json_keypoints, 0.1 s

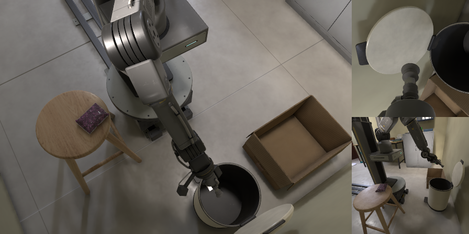R 660 -82 586, 77 11 -63, -54 -41 -73, 40. Camera 680 -253 1472, -33 20 -92, 52 86 0
{"arm": {"points": [567.4, -95.3, 661.4, 675.8, -69.6, 607.6, 643.3, -94.4, 563.7]}}

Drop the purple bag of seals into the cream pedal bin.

{"arm": {"points": [527.6, -119.2, 662.8, 636.0, -103.0, 605.3, 599.4, -122.7, 562.0]}}
